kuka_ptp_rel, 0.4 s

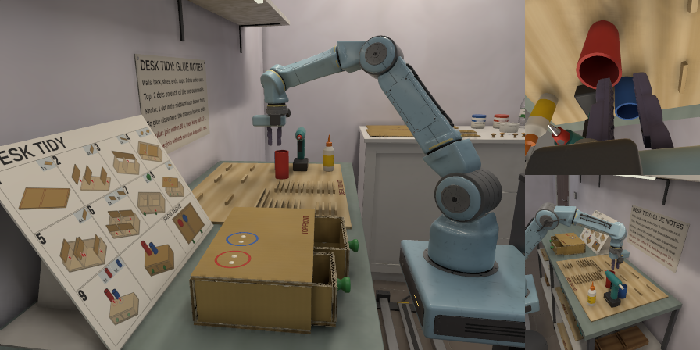R joints 42 33 23 75 -39 88 -135, 557 -275 990, 0 0 -100, 100 0 0, 18. Torso joints 405. Base. Camera 378 915 1205, 18 -95 -26, -98 -18 -3

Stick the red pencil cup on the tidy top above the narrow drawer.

PTP_REL {A1 0.16, A2 1.39, A3 -0.07, A4 3.58, A5 1.47, A6 -6.06, A7 3.11}
